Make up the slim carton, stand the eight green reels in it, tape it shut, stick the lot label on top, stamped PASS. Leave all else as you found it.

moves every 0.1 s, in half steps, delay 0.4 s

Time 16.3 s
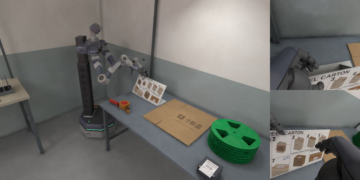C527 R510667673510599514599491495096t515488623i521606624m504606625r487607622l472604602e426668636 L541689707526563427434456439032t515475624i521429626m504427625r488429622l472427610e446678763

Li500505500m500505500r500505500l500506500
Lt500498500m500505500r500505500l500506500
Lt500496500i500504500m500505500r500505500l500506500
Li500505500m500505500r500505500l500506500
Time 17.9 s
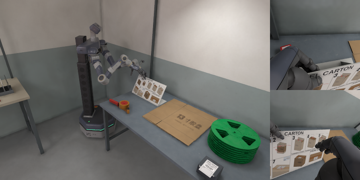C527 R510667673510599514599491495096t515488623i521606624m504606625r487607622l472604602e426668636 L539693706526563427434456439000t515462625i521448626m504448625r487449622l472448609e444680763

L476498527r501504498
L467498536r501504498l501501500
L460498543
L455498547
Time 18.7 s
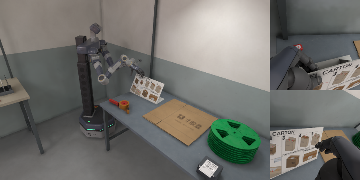C527 R510667673510599514599491495096t515488623i521606624m504606625r487607622l472604602e426668636 L529694716526563427434456439000t515461624i521448625m505448625r487450622l473451609e437690769

L459500545
L465500540
L473500531
L481500520
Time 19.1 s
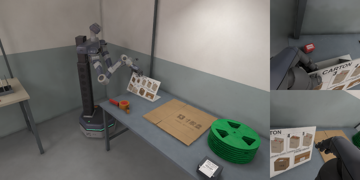C527 R510667673510599514599491495096t515488623i521606624m504606625r487607622l472604602e426668636 L520694727526562426434456439000t515461624i521448625m505448625r487450622l473451609e430696775

L488500511500500500500
L494500506m500503499
L497500504
hold
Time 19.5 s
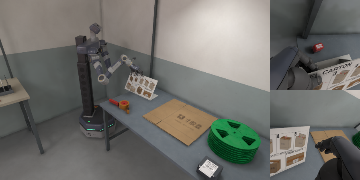C527 R510667673510599514599491495096t515488623i521606624m504606625r487607622l472604602e426668636 L514694733526562426434456439000t516461624i521448625m505448625r488450622l473451609e425699778

hold
Lt500490497i500506498m500501500r500502499
Lt500499500i500500501m500499500r500499500
Lt500501500i500498500m500498500r500498500l500498500
Lt500502500i500496500m500497500r500497500l500497500
Lt500503499i500499498m500496500r500496500l499495500
Lt500507499i500489498m500491500r501493499l499487501
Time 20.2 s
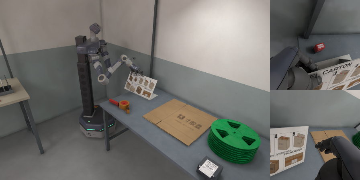C527 R510667673510599514599491495096t515488623i521606624m504606625r487607622l472604602e426668636 L514694734526562426434456439000t516462625i521447626m504448625r487450622l473451609e425699779

Lt499518499i500482499m500489499r500483500l499479500
Lt499520500i500477500m500485500r500480500l500477500
Lt499514500m500487500r500486500l500486500
Lm500488501r500490500l501490499
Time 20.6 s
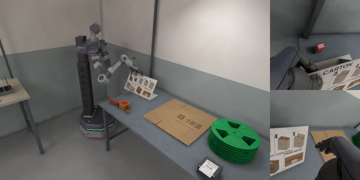C527 R510667673510599514599491495096t515488623i521606624m504606625r487607622l472604602e426668636 L514694734526563427434456439004t516465624i521446626m504444625r487447622l473447609e425699779

Lr500494500
hold
Ll500499500
hold
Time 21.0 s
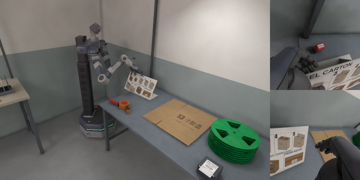C527 R510667673510599514599491495096t515488623i521606624m504606625r487607622l472604602e426668636 L514694734526563427434456439044t515484624i521423625m504426625r488426622l472423610e425699779

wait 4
L499496503
L500490504
L505482509
L509472513
L512458514
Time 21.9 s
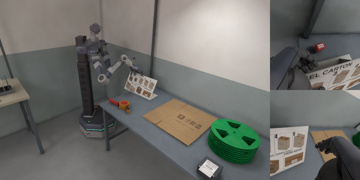C527 R510667673510599514599491495096t515488623i521606624m504606625r487607622l472604602e426668636 L514694734526563427434456439047t515485624i521422625m504423625r488422622l473420609e425699779

L509442513
L505430513502502499500
L501422515506506494500
L495424521516514487500
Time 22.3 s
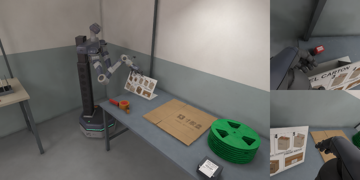C527 R510667673510599514599491495096t515488623i521606624m504606625r487607622l472604602e426668636 L516688736526563427434456439047t515485624i521422625m504423625r488422622l473420609e429697777

L489438529524520482500
L484450536530524479500
L483456539532528475500
L483458539534530474500
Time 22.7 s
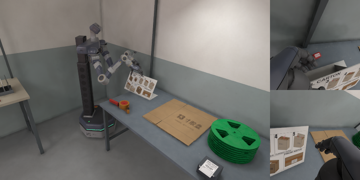C527 R510667673510599514599491495096t515488623i521606624m504606625r487607622l472604602e426668636 L516672739525566429428463441047t515485624i521422625m504423625r488422622l473420609e438691774

L483460539534530474500
L483458539534530474500
L482458537534530474500
L482458537534528474500
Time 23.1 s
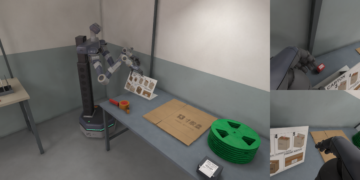C527 R510667673510599514599491495096t515488623i521606624m504606625r487607622l472604602e426668636 L514663747525576440415487449047t515485624i521422625m504423625r488422622l473420609e441690777

L482460537534528474500
L482460537532530475500
L482462537530528476500
L483468532525522479500
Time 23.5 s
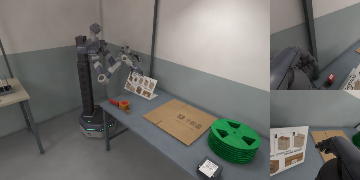C527 R510667673510599514599491495096t515488623i521606624m504606625r487607622l472604602e426668636 L510653756530585457406519473047t515485624i521422625m504423625r488422622l473420609e446688783

L487478523517516486500
L493488513510510492500
hold
hold
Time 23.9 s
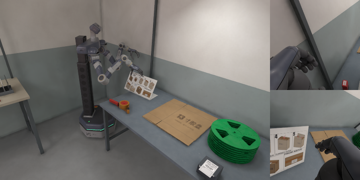C527 R510667673510599514599491495096t515488623i521606624m504606625r487607622l472604602e426668636 L507646764538587470408539498047t515485624i521422625m504423625r488422622l473420609e449686789

hold
Lt505497501i500496500m500499500
Lt530482499i501481499m499487502r500495500l500499500
Lt550461486i503459491m499461500r498476500l497491498
Lt548441468i505444476m500440488r497454492l492476492
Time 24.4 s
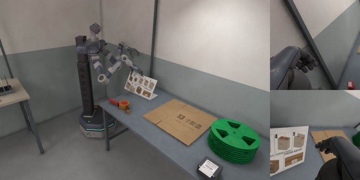C527 R510667673510599514599491495096t515488623i521606624m504606625r487607622l472604602e426668636 L506644766540587472410542504047t515485624i521422625m504423625r488422622l473420609e450686791

Lt520434456i505456474m501442476r496450484l490469486
Lt489445462i503477482m501464477r497459478l491470481
Lt488471478l496484488
Lt488488492i501497496m500494495r499489489l498492493
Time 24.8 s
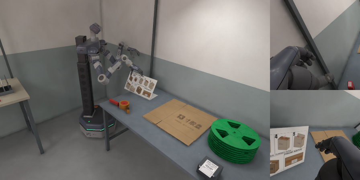C527 R510667673510599514599491495096t515488623i521606624m504606625r487607622l472604602e426668636 L506644766540587472409542504051t555460619i523392622m503396628r487407623l471415608e450686791

Lt494497499r499497496l499495494
Lt496498500m500499499 B499498501
Li500499499m500499499r500499499 B496492502
Lm500500499 B491484505
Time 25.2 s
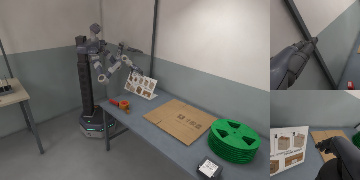C527 R510667673510599514599491495096t515488623i521606624m504606625r487607622l472604602e426668636 L506644766540587472409542504030t560398574i527358599m504348603r483357600l461381590e450686791

L494496497502500499500m500500499 B486476508
Lt501500500m500500499 B481468511
B478461513
B475455515
